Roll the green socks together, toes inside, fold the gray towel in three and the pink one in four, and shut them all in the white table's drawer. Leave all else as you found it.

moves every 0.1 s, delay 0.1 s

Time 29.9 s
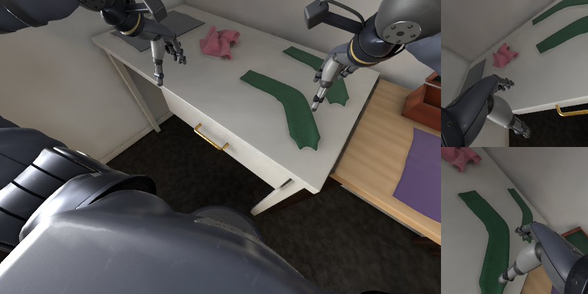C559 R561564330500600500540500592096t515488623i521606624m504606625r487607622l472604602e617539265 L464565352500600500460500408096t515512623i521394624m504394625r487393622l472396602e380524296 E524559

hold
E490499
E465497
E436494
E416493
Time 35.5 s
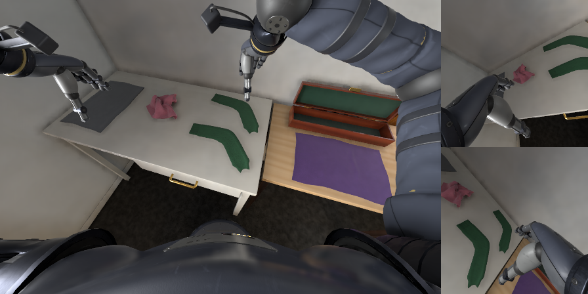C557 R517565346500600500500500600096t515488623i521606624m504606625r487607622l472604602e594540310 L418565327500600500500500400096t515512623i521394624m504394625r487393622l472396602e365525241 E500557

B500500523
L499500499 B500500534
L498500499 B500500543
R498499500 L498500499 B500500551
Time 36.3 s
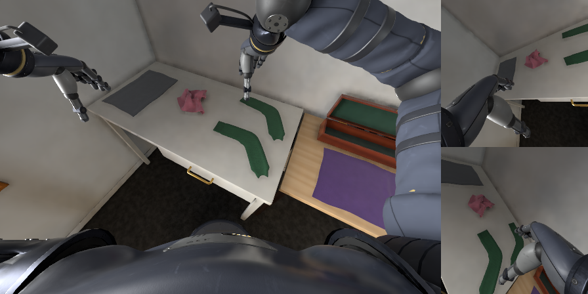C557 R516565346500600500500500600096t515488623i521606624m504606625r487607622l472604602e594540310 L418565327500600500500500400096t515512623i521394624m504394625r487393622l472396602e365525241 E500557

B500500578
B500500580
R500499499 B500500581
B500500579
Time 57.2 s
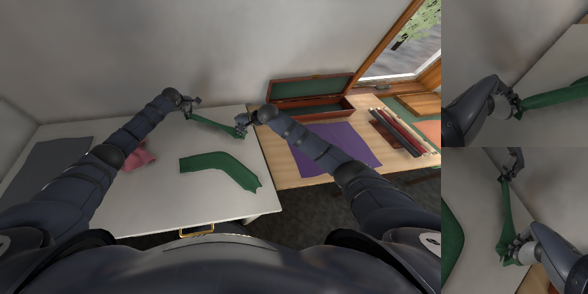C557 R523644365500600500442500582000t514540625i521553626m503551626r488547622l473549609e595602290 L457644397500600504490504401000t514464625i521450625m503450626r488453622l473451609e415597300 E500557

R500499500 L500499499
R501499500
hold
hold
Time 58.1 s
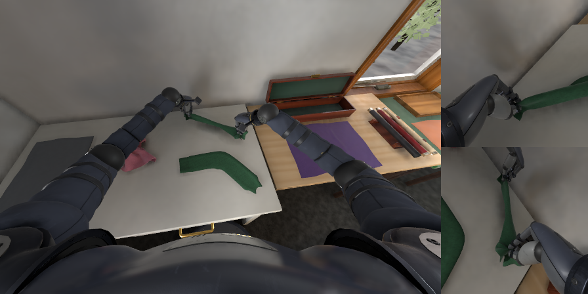C557 R523643362500600500442500582000t514540625i521553626m503551626r488547622l473549609e596601288 L457643393500600504490504401000t514464625i521450625m503451626r488453622l473451609e413598298 E500557

R503481462 L501481448
R503484462500498500500 L502484447500499500500
R503491463499495500500 L502492447500495500500e476507475
R504497464499492500500 L502498448500492500500
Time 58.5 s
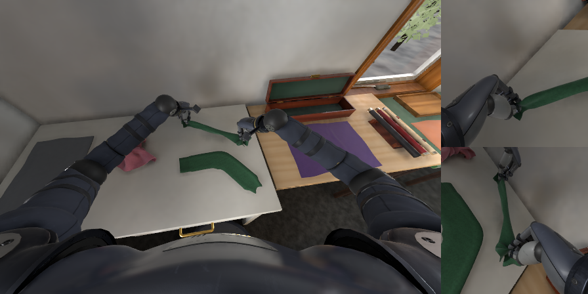C557 R525636349500600501441500581000t514540625i521553626m503551626r488547622l473549609e603601284 L458636375500600505492505400000t514464625i521450625m503451626r488453622l473451609e403601290 E500557

R504501462499491500500 L503502447500491500500
R503504461500491500500 L503504447500491500500
R503509464500493500500 L502509452500493500500
R503514468499495500500 L502514459499495500500
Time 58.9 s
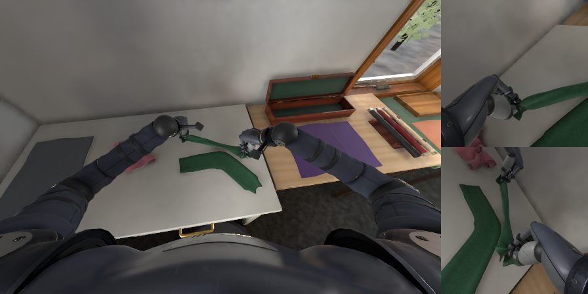C557 R526637333500600501431500573000t514540625i521553626m503551626r488547622l473549609e611600276 L459637353500600506505506400000t514464625i521450625m503450626r488453622l473451609e396606279 E500557

R502518472499497500500 L502519466
R501520474 L502521472e493505482
R501521475 L501522475e494504483
R502522476 L501522476e495505482
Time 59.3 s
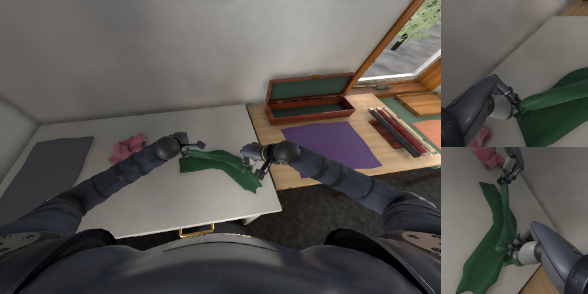C557 R527646319500600500429500570000t514540625i521553626m503551626r488547622l473549609e616601265 L460647337499600506508506400000t514464625i521450625m503450626r488453622l473451609e393610267 E500557

R502523477 L502523476e497506481
R501522478 L502522478e497505483
R501514486 L501514486
hold
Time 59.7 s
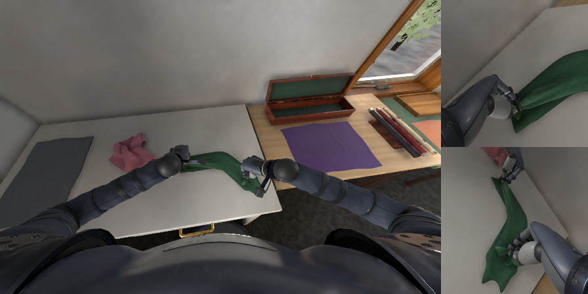C557 R528655311500600500429500570000t514540625i521553626m503551625r488547622l473549609e617603258 L460655329499600505508505400000t514464625i521450625m503450626r488453622l473451609e392612261 E500557

hold
hold
hold
hold
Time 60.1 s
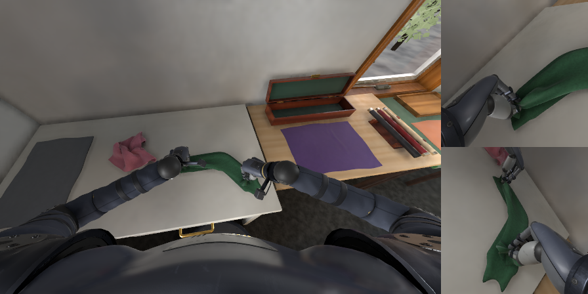C557 R528655310500600500429500570000t514540625i521553626m503551625r488547622l473549609e617602258 L460655328499600505508505400000t514464625i521450625m503450626r488453622l473451609e392612261 E500557

L500500500
R500501501
hold
hold
hold
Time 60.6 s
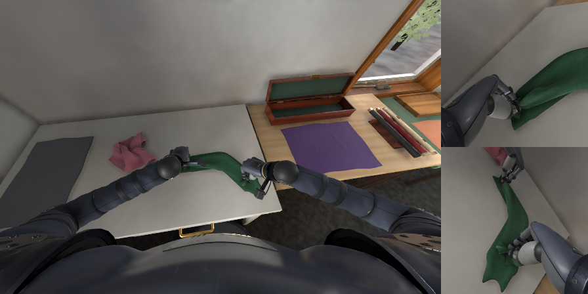C557 R528655311500600500429500570000t514540625i521553626m503551625r488547622l473549609e617603258 L460655329499600505508505400000t514464625i521450625m503450626r488453622l473451609e392612261 E500557

R500499500t503519493i499487495m501495498r500501500l499500500 Lt503480492i498511495m502505497r500499500l499499500
Rt502507497i500497499m501504500r499509502l498507501 Lt502491496i500501499m501496499r499491501l498492502
R500499500t501488500i501515501m501513500r499520502l497522502 L500499500t502509499i501483501m501483500r499477501l497480502
R500498500t501476500i500523500m501526501r500531501l500529500 L500498500t501521500i501474501m500472501r499470500l500473500
Rt501473500i500525498m500521499r500523499 Lt501525500i499478500m500478500r501477499l501480499
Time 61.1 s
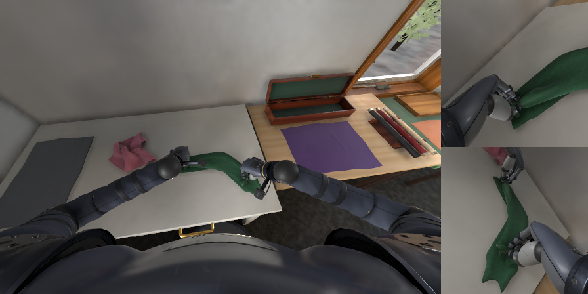C557 R528655311500600500429500570009t515535624i521559627m504559626r487561623l470563611e617603258 L460655329499600505508505400010t515466624i522442626m504440625r486438623l470438611e392612261 E500557

R500498500t500483500i500515498m500515499r501511498 L500498500t500515500i499484499m500486499
Rt500494500i500506499r501504498l501505499 Li500493499m500495499l501493499
R500498500 L500499500l501495499
Rr500502500 L500499500
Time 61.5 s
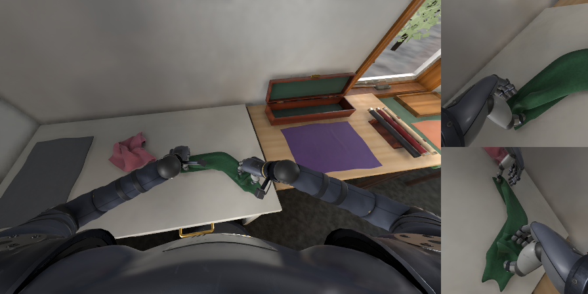C557 R528654311500600500429500570051t515514625i521579625m504579625r488579621l472580610e617602258 L460654329499600505508505400050t515486624i521421625m504421625r488421622l472420610e392612261 E500557

R501496499501500501500 L499495500
R508486492504500504500 L494479500
R514477485507500507500 L489463501
R511482488505500506500 L486462502501504500500
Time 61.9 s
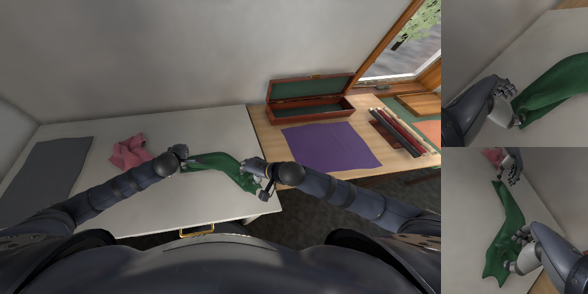C557 R530650309496600504429495570051t515514625i521579625m504579625r487580622l472581609e620600256 L459648329500600505508505400050t515486624i521421625m504421625r488421622l472418609e391610261 E500557

R504493495 L486470503501509500500
L486479506502514499500
L486483507502516499500
L486484506502517499500
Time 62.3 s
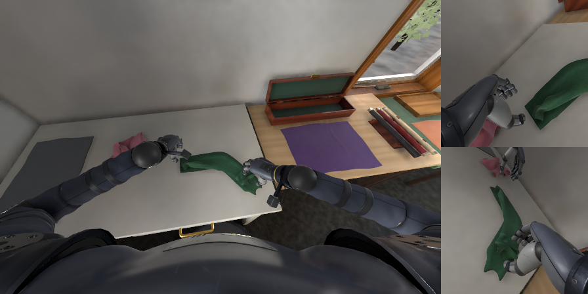C557 R532647307492599507429490570051t515514625i521579625m504579625r487580622l472581609e625594251 L453636330501600508492508401050t515486624i521421625m504421625r488421622l472418609e382601262 E500557

L487483505502517499500e475465493
L486483506502517499500
L486484507502517499500
L486484507502517498500
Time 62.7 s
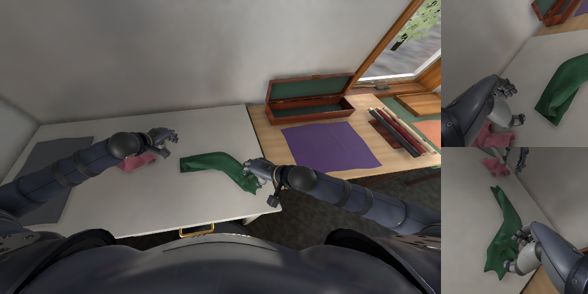C557 R532647307492599507429490570051t515514625i521579625m504579625r487580622l472581609e625594252 L447629333504599510467511406050t515486624i521421625m504421625r488421622l472418609e372587259 E500557

L485484506502517498500
L485483507503517499500
L486484507503517499500
L486484507502517499500
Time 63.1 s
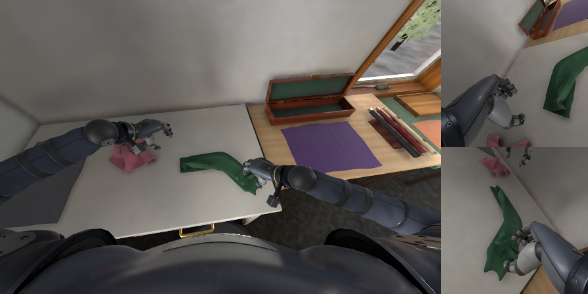C557 R532647307492599507429490570051t515514625i521579625m504579625r487580622l472581609e625594252 L440621337509599512442515420050t515486624i521421625m504421625r488421622l472418609e365573255 E500557

L486485506502516499500
L492490504502510499500
hold
hold
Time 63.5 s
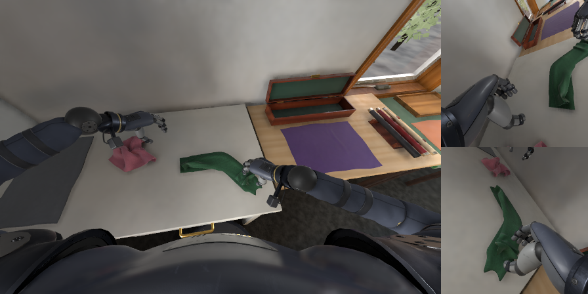C557 R532647307492599507429490570051t515514625i521579625m504579625r487580622l472581609e625594251 L437617339512598513431518430050t515486624i521421625m504421625r488421622l472418609e364569254 E500557

hold
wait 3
L500501499
hold
hold
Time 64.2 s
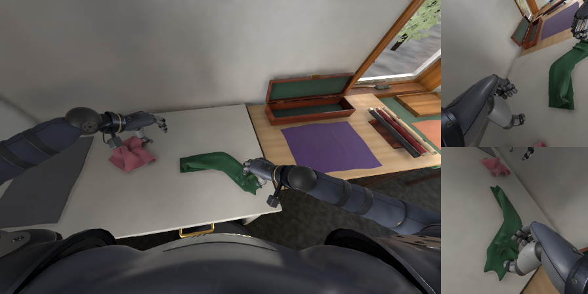C557 R532647307492599507429490570051t515514625i521579625m504579625r487580622l472581609e625594252 L437617338512598513431518430050t515486624i521421625m504421625r488421622l472418609e364569254 E500557

hold
R497512503t500497500i500503500m500503500r500503500l500503500
R494523505
R496525504e492511501
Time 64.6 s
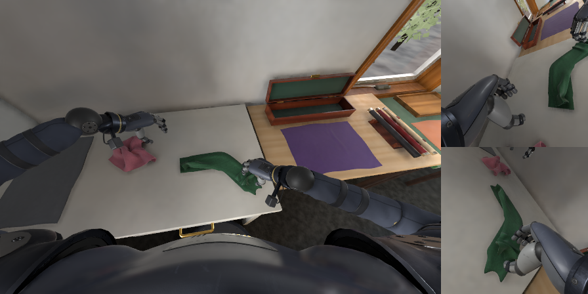C557 R531650308492600506429490570053t515513625i521581625m504581625r487581622l472583609e624596252 L437617338512598513431518430050t515486624i521421625m504421625r488421622l472418609e364569254 E500557

R499521502501500500500e496506499
R500513500
hold
Rt500501500 L500500500
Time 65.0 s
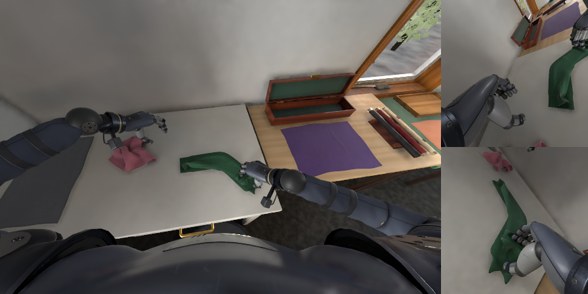C557 R530656309493599507429490570056t514511624i521582625m504582625r487583622l472584609e622599252 L437617338512598513431518430050t515486624i521421625m504421625r488421622l472418609e364569254 E500557

L500500501
Rt501505500i500496500m500496500r500496500l501496500
R500504500i500495500m500495500r500495500
R500503501i500495500r500495500l500496500
R499503502t501505500i500495500m500495500r500495500l500496500
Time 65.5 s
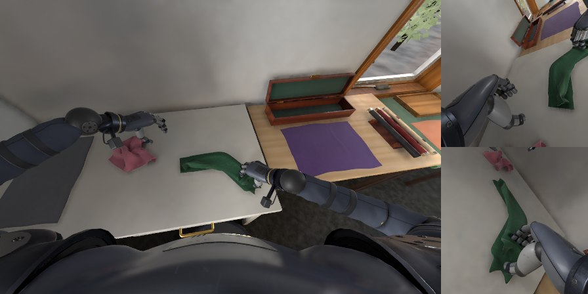C557 R530656309493600507429490570053t514512624i521579625m504579625r487580622l473581609e622599252 L437617338512598513431518430050t515486624i521421625m504421625r488421622l472418609e364569254 E500557

R499503502t501505500i500495500m500495500r500495500l500496500
R499503502i500495500r500495500l500496500
Rt501505500i500495500m500495500r500495500l500496500
R499503501t501505500i500495500m500496500r500495500l500496500
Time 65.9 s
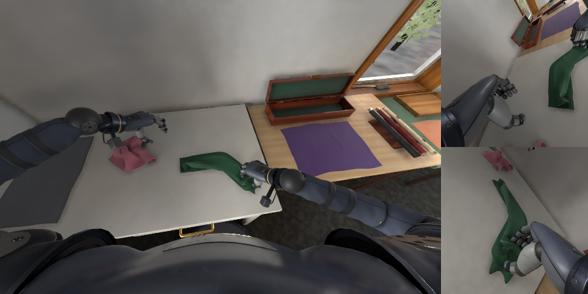C557 R529656309493600507429490570044t514514624i521573625m504573625r487574622l472577609e621600253 L437617338512598513431518430050t515486624i521421625m504421625r488421622l472418609e364569254 E500557

R499503502t501505500i500495500m500496500r500495500l500495500
R499502502t501505500i500495500m500495500r500495500l500495500
R499502502t501506500i500495500r500495500l500495500
Ri500495500m500495500r500495500l500495500
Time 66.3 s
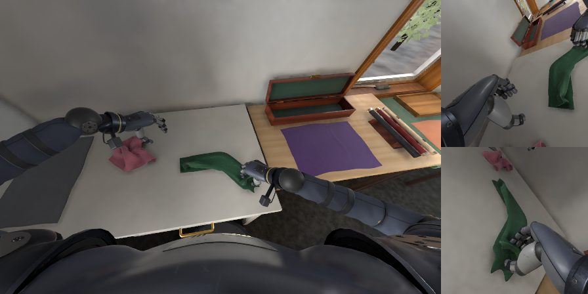C557 R529656310493600507429490570036t515517624i521567625m504568625r487567622l472571609e621600253 L437617338512598513431518430050t515486624i521421625m504421625r488421622l472418609e364569254 E500557

R499502501t500505500i500494500m500495500r500495500l500495500
R499502501t500505500i500494500m500495500r500495500l500495500
R499502502t500506500i500494500m500495500r500495500l500494500
R499502502t500506500i500494500m500495500r500495500l500494500
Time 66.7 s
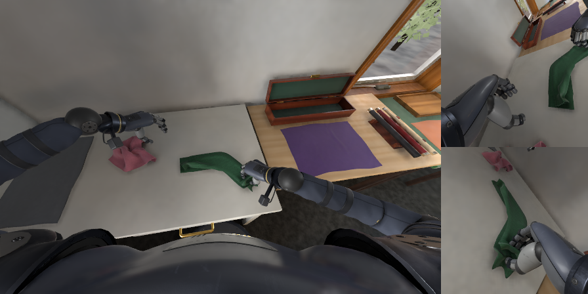C557 R528656310493599507429490570025t515522624i521560626m504562625r487561622l472564609e620600253 L437617338512598513431518430050t515486624i521421625m504421625r488421622l472418609e364569254 E500557

R499502501t500506500i500494500m500495500r500495500l500494500
R499502501t500506500i500493499m500495500r500495500l500494500
R499502501t500506500i500493499m500495500r500494500l501494500
R499502501t500506500i500493499m500495500r500494500l501494500
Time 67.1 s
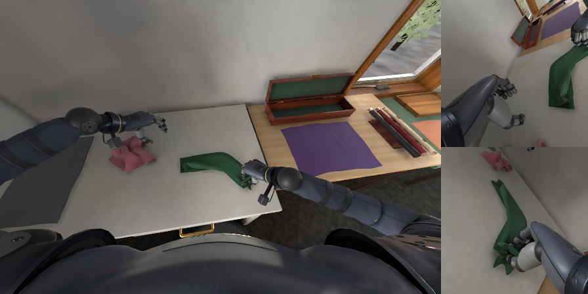C557 R528656311492599507429489570013t515528624i521554626m504557625r487555622l472557609e620601253 L437617338512598513431518430050t515486624i521421625m504421625r488421622l472418609e364569254 E500557

Rt500507500m500495500r500494500l500494500
Rt500508500m500494500
R500502500t500504499m500494499r500497499
Rt501510498i499496499m500497499
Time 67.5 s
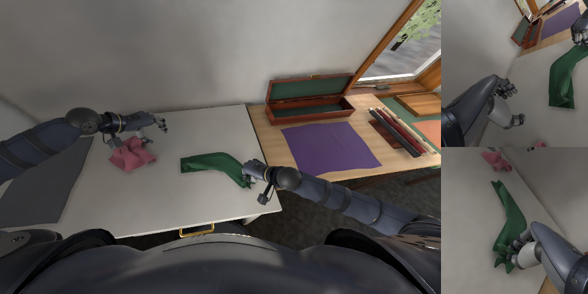C557 R527656311492599508429489569005t515530626i522549625m504551626r487548622l472549610e620601254 L437617338512598513431518430050t515486624i521421625m504421625r488421622l472418609e364569254 E500557

Rt501517495i499493497m501496497
R501501500499500499500t502524493i498490496m501495497
R501493500495500495500t502524492i498488495
R500483500491501491500m500494497
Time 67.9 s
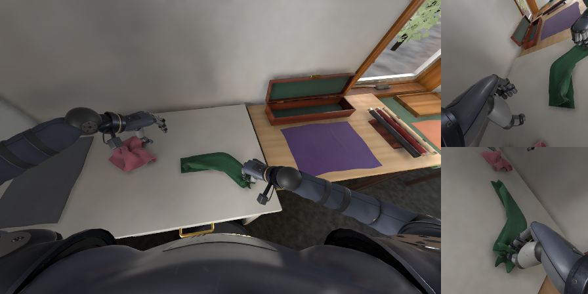C557 R528656311494600506429492570003t515533625i521550626m504551626r487548622l472549610e619601256 L437617338512598513431518430050t515486624i521421625m504421625r488421622l472418609e364569254 E500557

R494477505488500488500
R487477511485500486500
R478484521484500484500
R471493529483500483500
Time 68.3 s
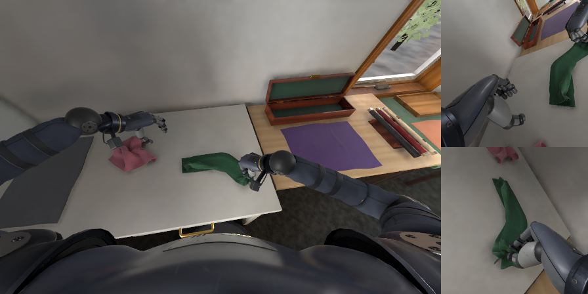C557 R525647313512598487430518569003t514532625i520549625m504551626r487547621l472549610e606605275 L437617338512598513431518430050t515486624i521421625m504421625r488421622l472418609e364569254 E500557

R469508531484499484500
R471520527486499486500
R482518515492500491500
R494507505
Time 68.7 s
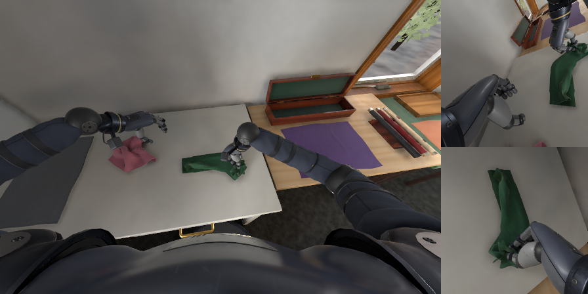C557 R513652324533588466437548561002t514532625i520549625m504550625r487547621l472549610e584607292 L437617338512598513431518430050t515486624i521421625m504421625r488421622l472418609e364569254 E500557

hold
hold
hold
hold
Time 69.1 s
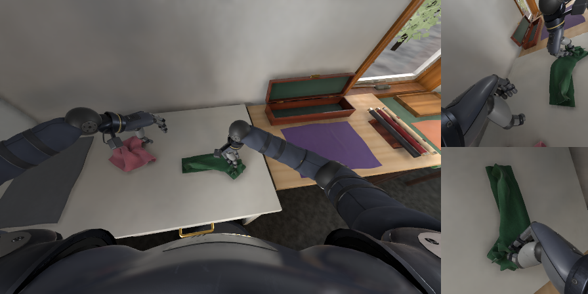C557 R513652325534588466438548561002t514532625i520549625m504550625r487547621l472549610e583607293 L436617338512598513431518430050t515486624i521421625m504421625r488421622l472418609e364569254 E500557

R500500501
R500500501
hold
hold
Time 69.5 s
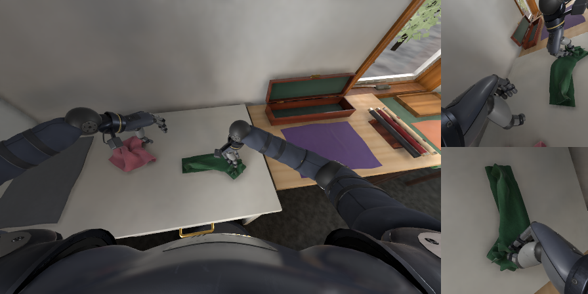C557 R513652325534588466438548562002t514532625i520549625m504550625r487547621l472549610e583607292 L437617338512598513431518430050t515486624i521421625m504421625r488421622l472418609e364569254 E500557

hold
R499499501t502520493i500492496m501497498r500502501l500502500
R498498502t501505497i501507501m500510500r499513502l497511502
R498498502t501487499i501522502m500520501r499528502l497526502
R498498502t501479500i500529500m500529500r500527500l501530500
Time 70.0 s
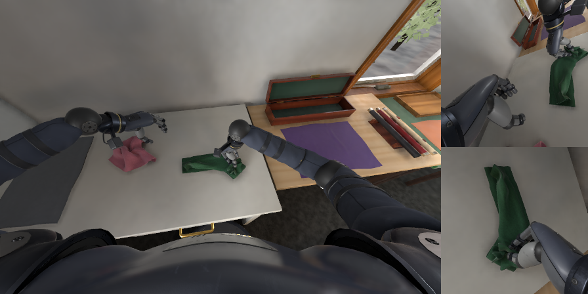C557 R512652326534588466438548562004t514534625i521551626m504553625r487551622l471552610e583607293 L437617338512598513431518430050t515486624i521421625m504421625r488421622l472418609e364569254 E500557

R497498503t500477501i500524499r501517499
R497498503t500488500r501510498
R498497502t500496500r501506499l501504499
R498495502501500501500
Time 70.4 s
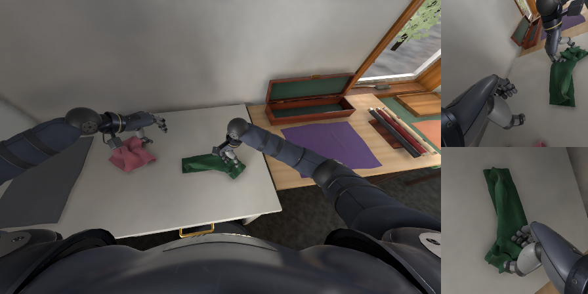C557 R511651327534588466438548561053t515512625i521580626m504581626r487578622l472582610e582606294 L437617338512598513431518430050t515486624i521421625m504421625r488421622l472418609e364569254 E500557

R498482503507500507500
R500470502513500513500
R506473496515500515500
R511485490513500514500
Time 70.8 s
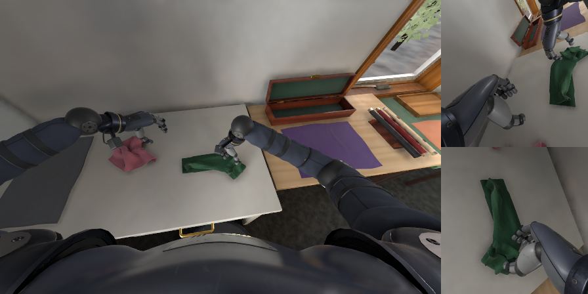C557 R510643328523595478432531567055t515512625i521581625m504582625r488582622l472583610e590606290 L437617338512598513431518430050t515486624i521421625m504421625r488421622l472418609e364569254 E500557

R514493486512500513500
R516495484512500512500
R517496483512500512500
R516497483511500511500
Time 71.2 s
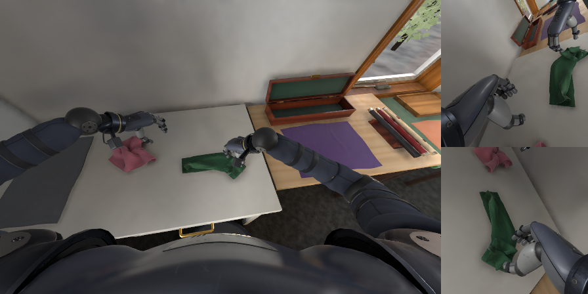C557 R516639323504600497429505570055t515512625i521581625m504582625r488582622l472583610e606606274 L437617338512598513431518430050t515486624i521421625m504421625r488421622l472418609e364569254 E500557

R511498489507500507500
hold
hold
R499501501499500500500
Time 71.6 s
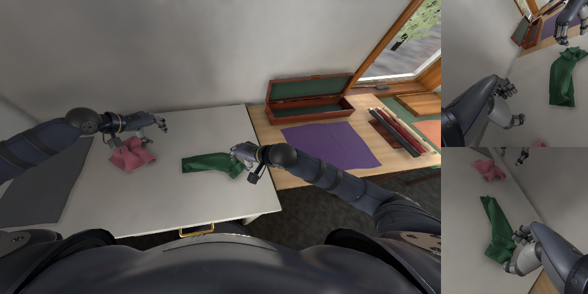C557 R519638320495600505429493570055t515512625i521581625m504582625r488582622l472583610e611604268 L436617338512598513431518430050t515486624i521421625m504421625r488421622l472418609e364569254 E500557

hold
hold
hold
hold
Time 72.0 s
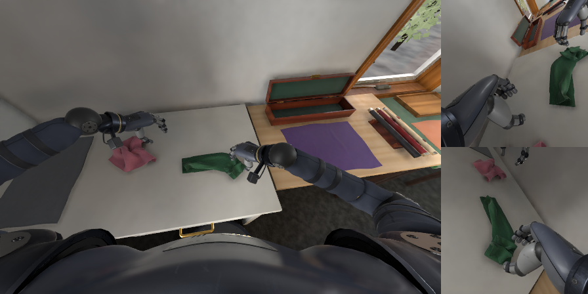C557 R519639320495600505429493570055t515512625i521581625m504582625r488582622l472583610e611604268 L437617338512598513431518430050t515486624i521421625m504421625r488421622l472418609e364569254 E500557

hold
R500499499
hold
hold
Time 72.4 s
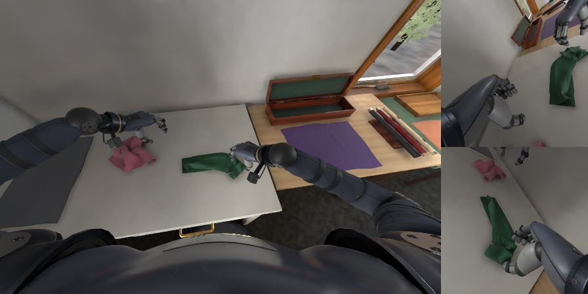C557 R519638319495600505429493570055t515512625i521581625m504582625r488582622l472583610e612604268 L437617338512598513431518430050t515486624i521421625m504421625r488421622l472418609e364569254 E500557

hold
R499518500501502501500i500501500m500501500r500501500l500501499
R499535501502504502500
R499536500502503502500
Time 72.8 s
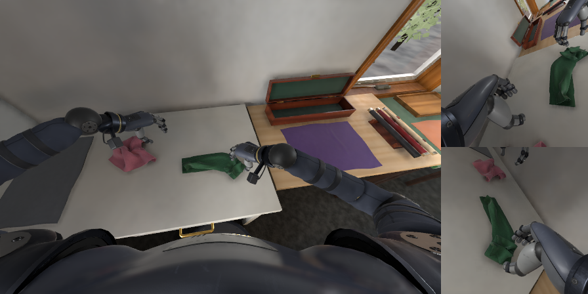C557 R519643319494600505430492571055t515512625i521581625m504582625r488582622l472584609e611607264 L437617338512598513431518430050t515486624i521421625m504421625r488421622l472418609e364569254 E500557

R499527499l500501500
R499522499
R500519500
R500512500
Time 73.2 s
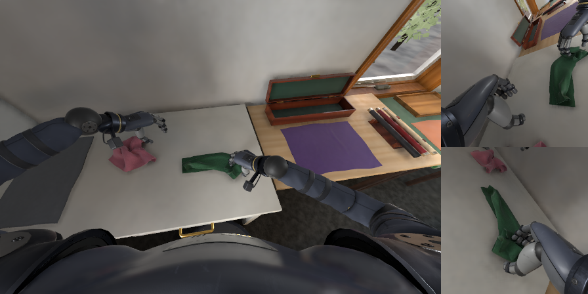C557 R518655320493600507432490572056t515512625i521582625m504583625r488583622l472585609e609610260 L437617338512598513431518430050t515486624i521421625m504421625r488421622l472418609e364569254 E500557

hold
hold
hold
Rt500503499i500497500m500497500r500497500l500496500
R500503501t500505500i500495500m500495500r500495500l500494500
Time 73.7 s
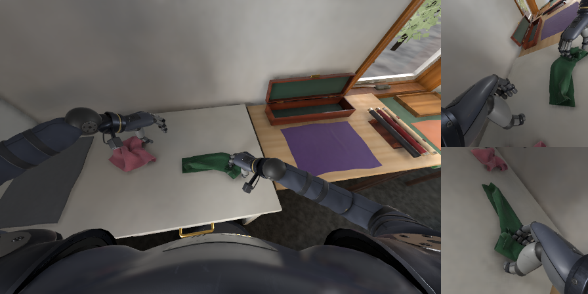C557 R518656320492599508432489572055t515512625i521581625m504582625r488582622l472584609e609610260 L437617338512598513431518430050t515486624i521421625m504421625r488421622l472418609e364569254 E500557

Ri500495500r500495500l500494500
R500503501t500504500i500495500m500495500r500495500l500494500
R500503501t500504500i500495500m500495500r500495500l500494500
Rt500504500i500495500r500495500l500494500
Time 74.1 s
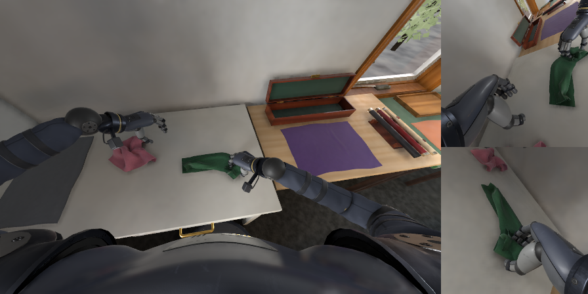C557 R518656321492599508432489572045t515518624i521577625m504577625r488576622l472576609e609610261 L437617338512598513431518430050t515486624i521421625m504421625r488421622l472418609e364569254 E500557

R500503500t500504500i500495500m500496500r500495500l501494500e500499503
R500503500t500504500i500495500m500496500r500495500l501494500e500499503
R500503500t500504500i500495500m500496501r500495500l500495500e499500502
R500503500t500504500i500495500m500496501r500495500l500495500e499501501
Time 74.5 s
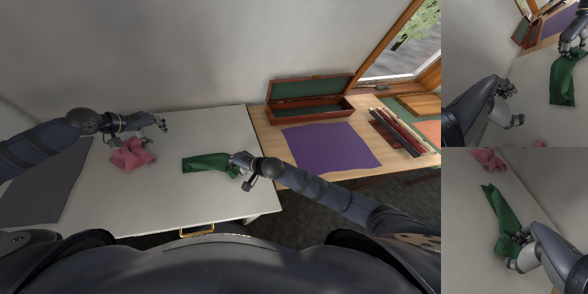C557 R517656321492599508432489572038t515522625i521574626m504574625r488570622l473569609e609610261 L437617338512598513431518430050t515486624i521421625m504421625r488421622l472418609e364569254 E500557

R500503500t500505500i500494500m500495500r500495500l500495500e499501501
Rt500505500i500494500m500494500r500495500l500495500e499501501
R501504500t500505500i500493500r500495500l500495500
R500504500t500505500i500493500m500495500r500494500l500495500
